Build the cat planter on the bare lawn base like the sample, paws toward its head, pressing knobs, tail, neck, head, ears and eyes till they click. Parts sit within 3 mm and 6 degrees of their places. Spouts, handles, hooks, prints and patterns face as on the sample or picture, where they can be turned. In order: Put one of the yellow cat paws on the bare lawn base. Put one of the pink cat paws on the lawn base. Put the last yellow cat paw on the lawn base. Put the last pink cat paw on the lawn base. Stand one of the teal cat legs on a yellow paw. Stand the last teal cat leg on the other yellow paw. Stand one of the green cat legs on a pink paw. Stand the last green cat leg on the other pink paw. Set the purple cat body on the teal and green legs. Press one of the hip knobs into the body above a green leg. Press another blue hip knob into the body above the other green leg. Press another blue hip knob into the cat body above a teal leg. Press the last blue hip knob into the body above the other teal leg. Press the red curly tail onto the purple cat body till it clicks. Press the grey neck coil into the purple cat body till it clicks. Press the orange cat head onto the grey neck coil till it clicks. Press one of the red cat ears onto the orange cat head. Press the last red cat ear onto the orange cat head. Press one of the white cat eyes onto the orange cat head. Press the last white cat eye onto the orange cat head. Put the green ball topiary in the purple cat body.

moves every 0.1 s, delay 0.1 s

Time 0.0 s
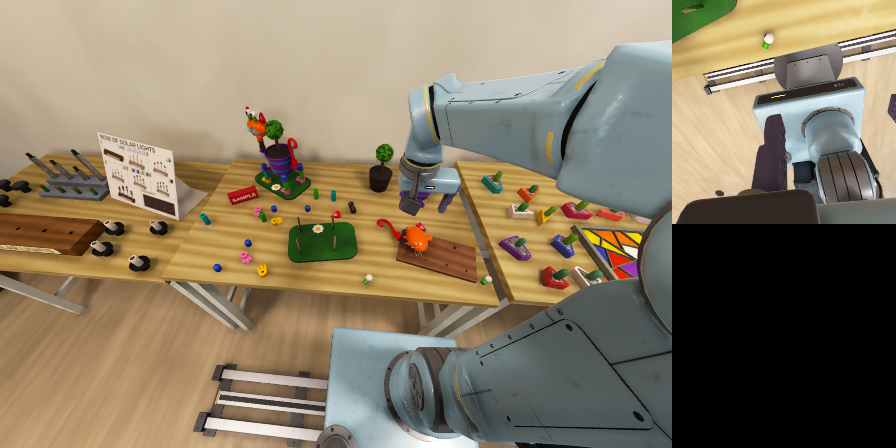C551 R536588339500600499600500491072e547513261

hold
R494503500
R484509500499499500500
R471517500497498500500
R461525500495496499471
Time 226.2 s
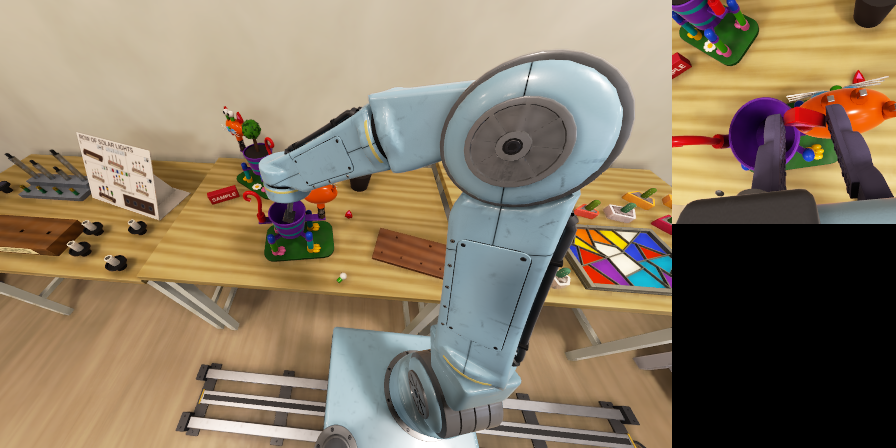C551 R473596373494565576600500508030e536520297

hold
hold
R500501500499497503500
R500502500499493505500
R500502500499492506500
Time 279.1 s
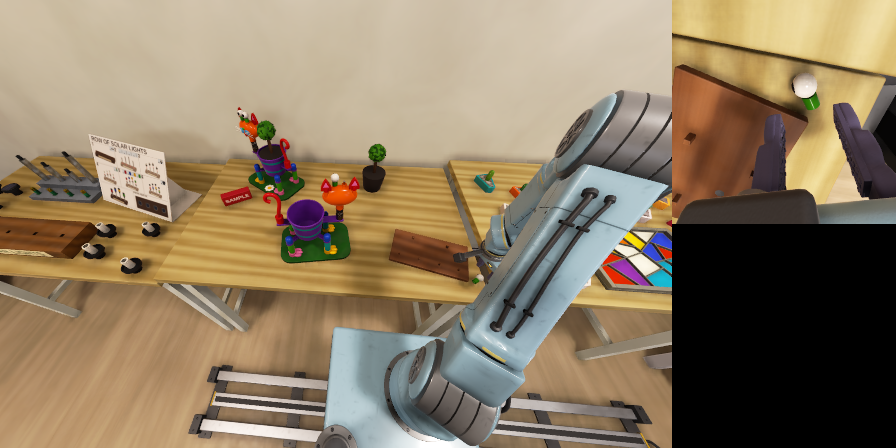C551 R612657341517598505532500405035e581533312

hold
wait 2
R501500500
hold
R501500500
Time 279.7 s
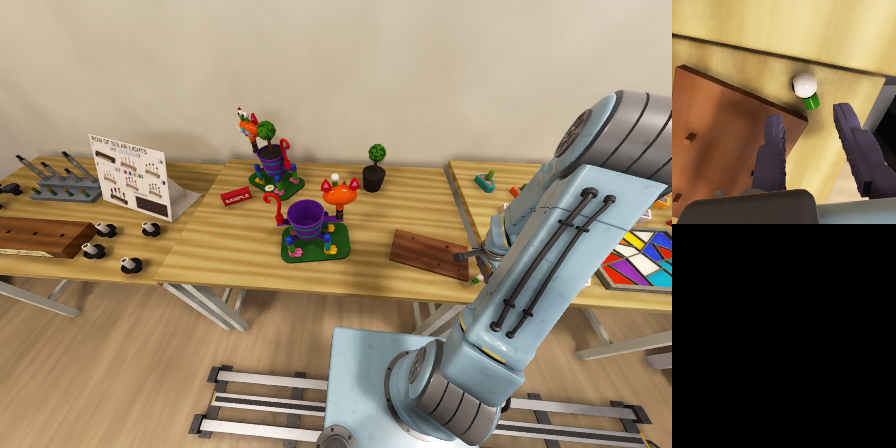C551 R613657341517598505532500405035e581532312

hold
hold
hold
R502510498
R505520496
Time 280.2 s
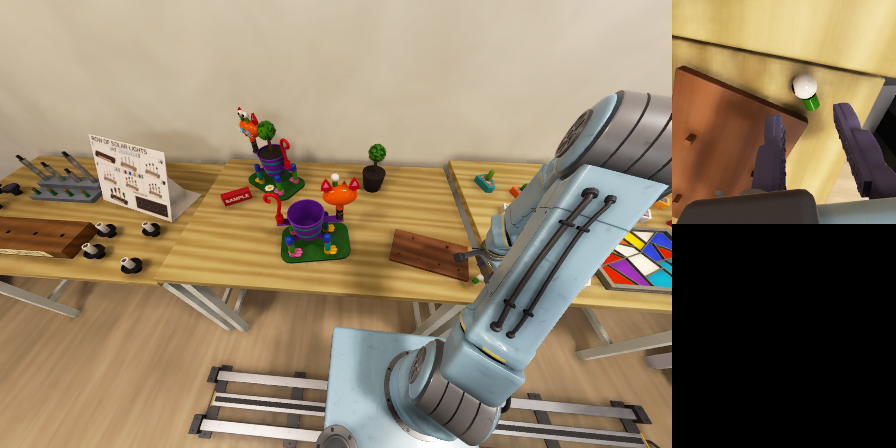C551 R613657341517598506532500405035e581533312

R506526498
R505525499
R503520499
R503513498
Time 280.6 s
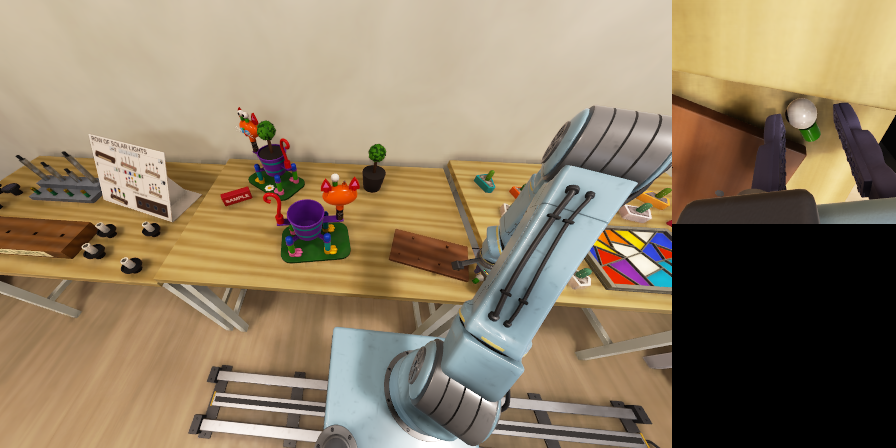C551 R615668340517598505532500405035e585539319

R502506499
hold
hold
R499500499500500500482
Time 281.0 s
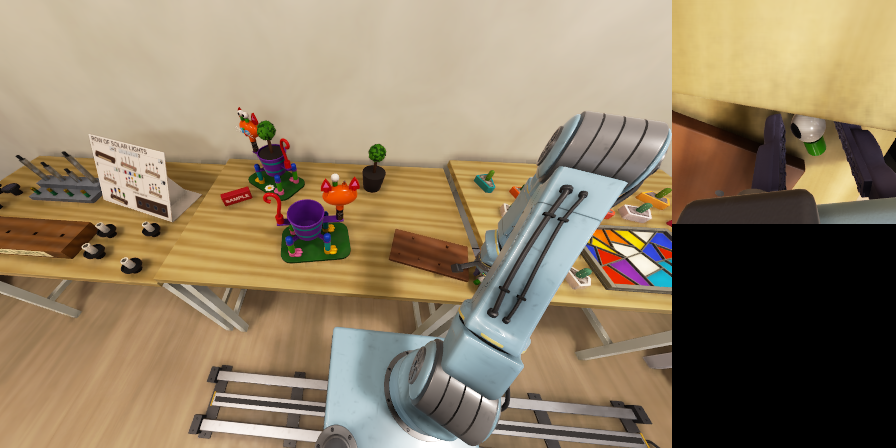C551 R616670339517598505531500405035e587542321

hold
R500500500
hold
R500500500500500500492
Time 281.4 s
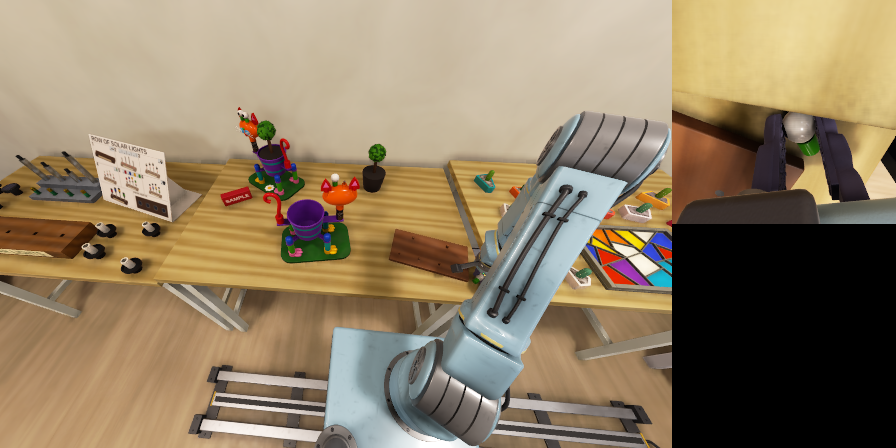C551 R616670339517598505531500405021e587542321

hold
hold
hold
R498489500
R496477500
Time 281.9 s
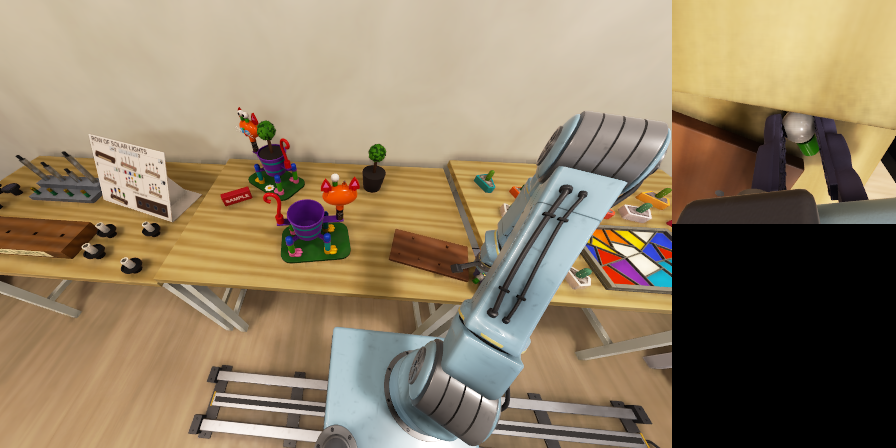C551 R615670339517598505531500405021e587542321

R489469505500501500500
R483469513500502500500
R474479526500505500500
R468493535500508500500
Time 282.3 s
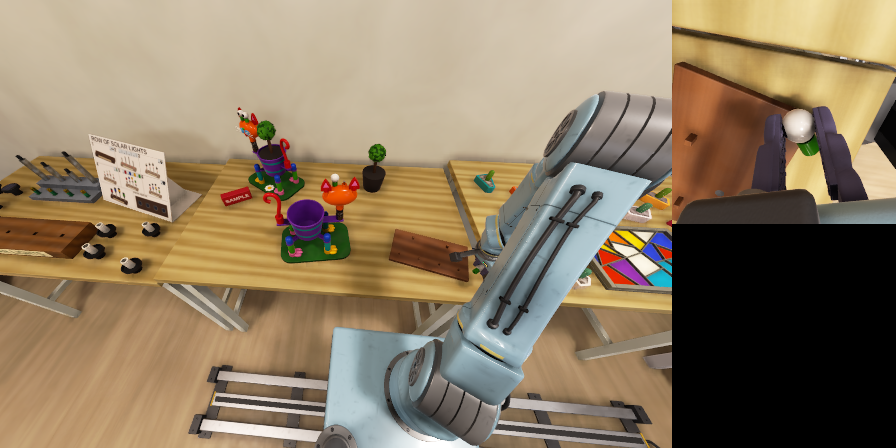C551 R610657343517598505529500404021e579534314

R466502540500510500500
R465503541501510500500e473510523
R466503540501509500500
R465503541500509500500
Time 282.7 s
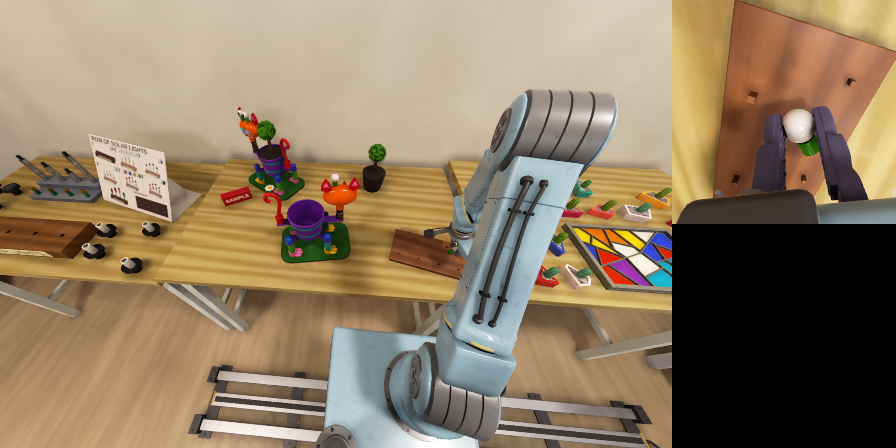C551 R595657360518598503515500401021e566535323

R465503541500510500500
R466502540501510500500
R466502540501509500500
R465503541500509500500
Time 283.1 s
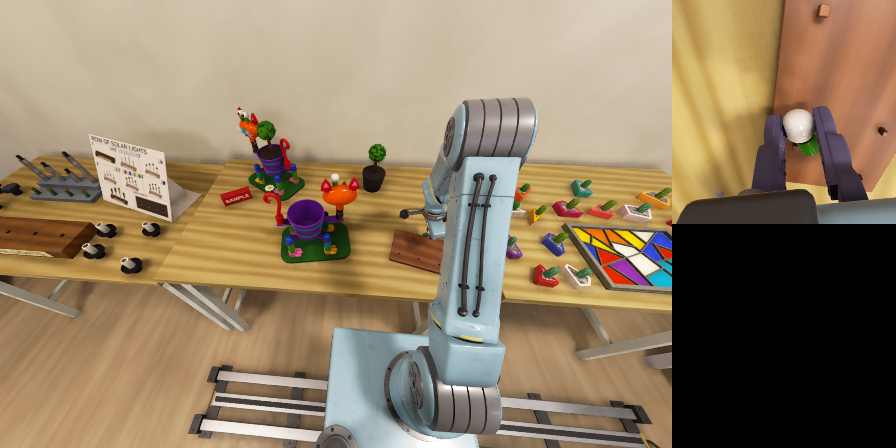C551 R579658378518598500500500400021e554541332

R465504540500510500500
R466504539501510500500
R467507538501509500500
R471511535500507500500
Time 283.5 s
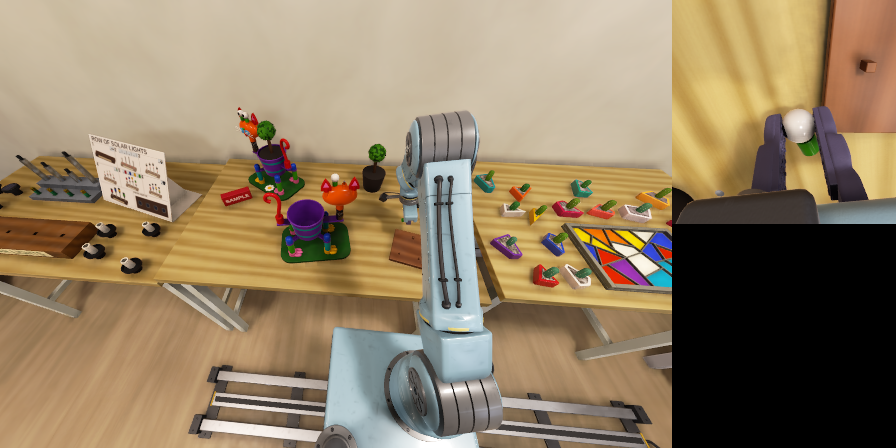C551 R564660395518598497485500401021e542550340

R481515524500504500500
R490515512
R496510504
hold
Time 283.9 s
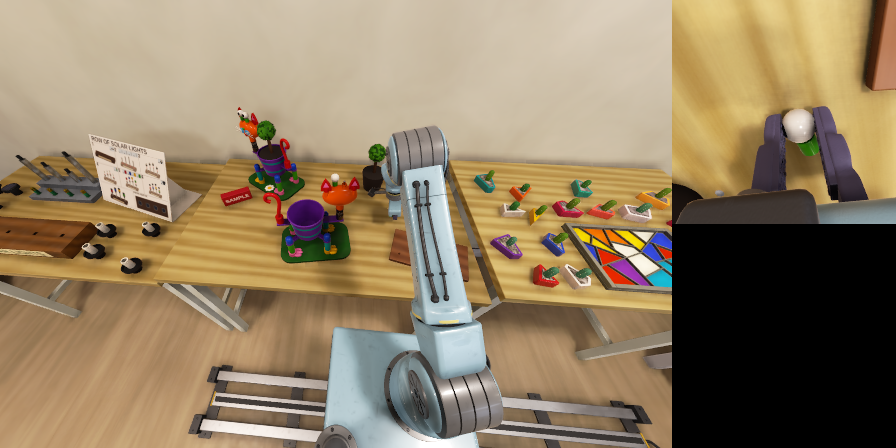C551 R557666403518598496480500402021e536560346

hold
hold
R501505500
R500509500
R500510500
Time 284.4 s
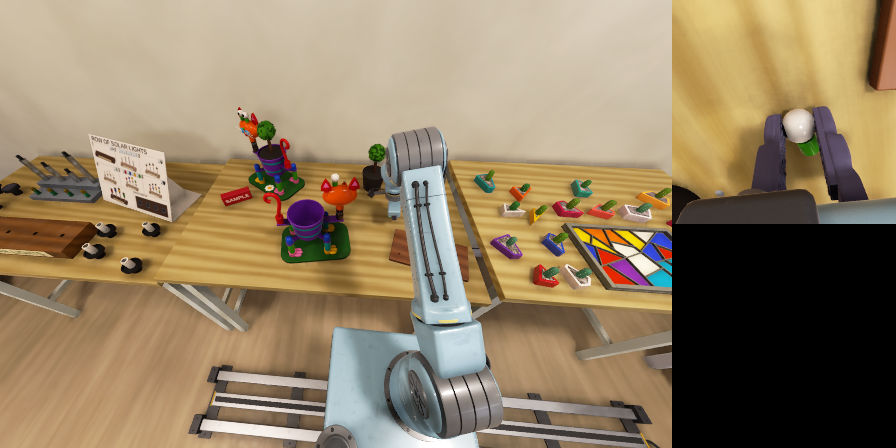C551 R557667404518598496480500402021e536561347

R500507500
hold
R500501500
hold
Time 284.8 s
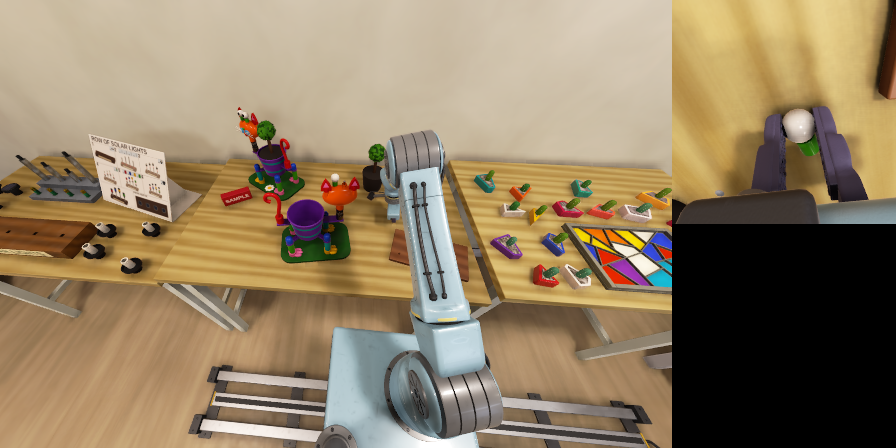C551 R557671404518598496480500402021e536563348

hold
R500501500
R500504500
R500500500
hold
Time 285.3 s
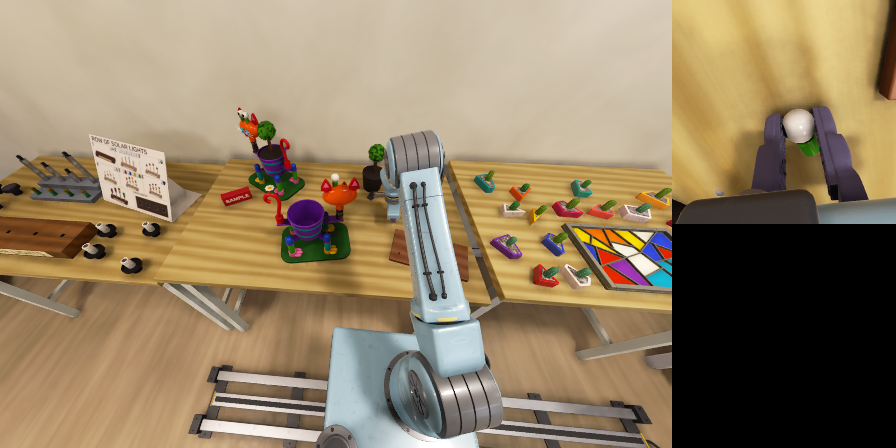C551 R557671404518598496480500402021e536563348

hold
hold
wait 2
R501500501500500500510
R501500501500500500508
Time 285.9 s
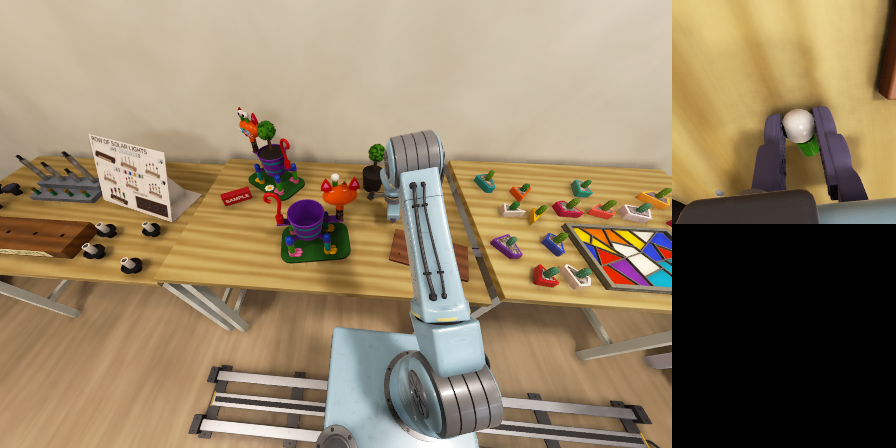C551 R557671404518598496480500402021e536563348

hold
hold
hold
hold
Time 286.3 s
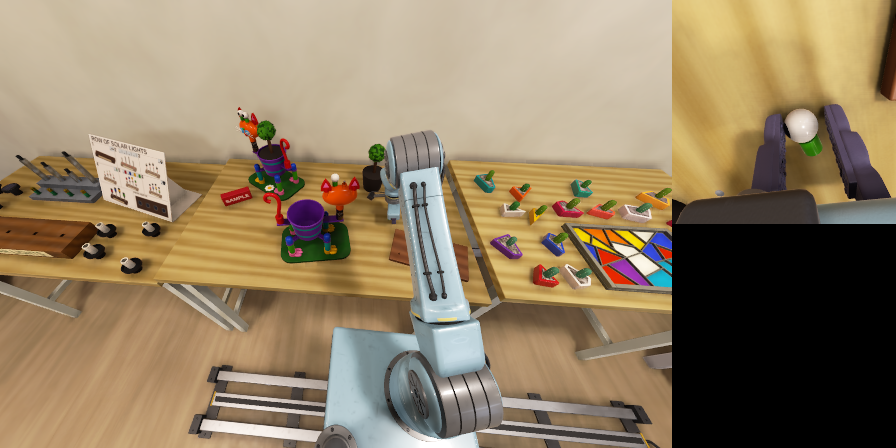C551 R557671404518598496480500402029e536563348

hold
R500500501
R500500502
hold
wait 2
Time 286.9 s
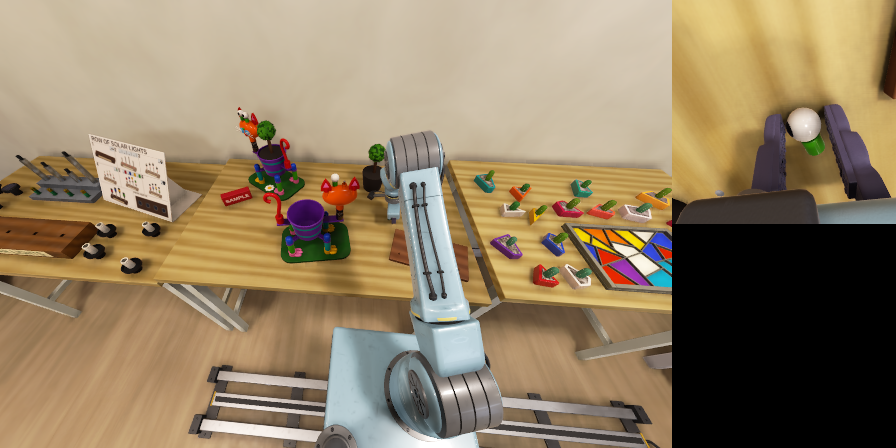C551 R557671404518598496480500402029e536563348

R498489500
R496478501500500501500
R494475501501499506500
R494481501501498512506
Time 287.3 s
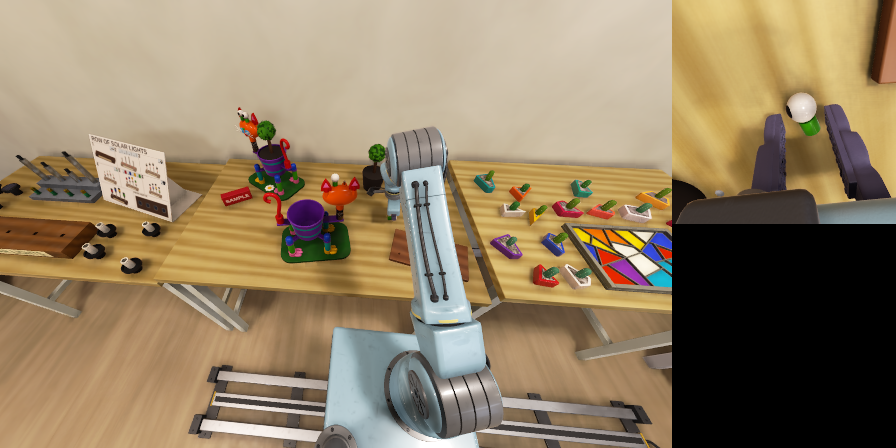C551 R556665405516599497480500402029e536560347

R496486501501498516500
R497491501502497518500
R499495502502497519500
R500496503502497519500
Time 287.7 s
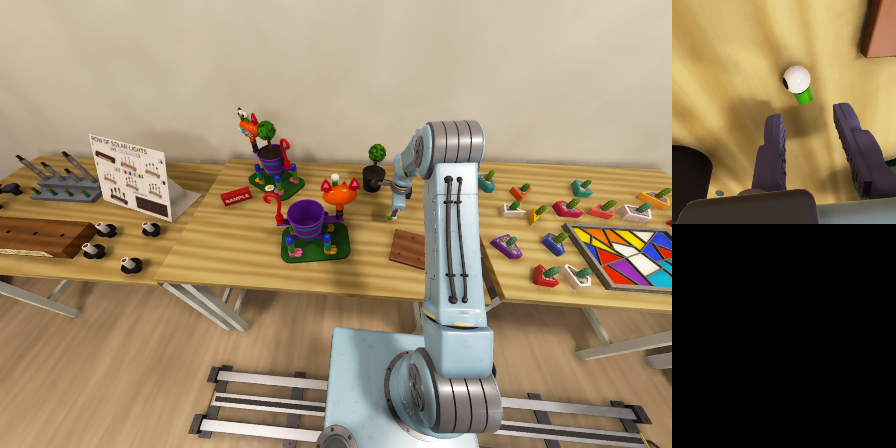C551 R554659405493600499484498401035e549555344

R501497504502497519500
R502498504502497519500
R503499503502497519500
R503499503502497519500
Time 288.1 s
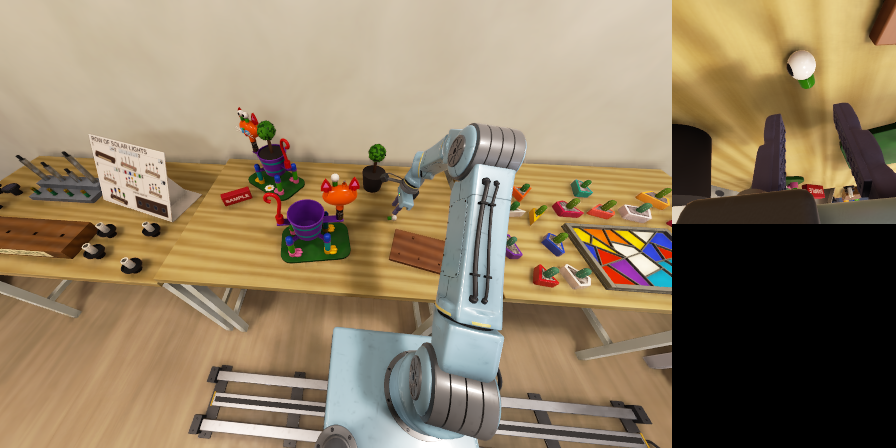C551 R554657407465594501489497401035e566557343

R503498503502496519500
R502499503502496519500
R501501502502497519500
R501503500502497519500
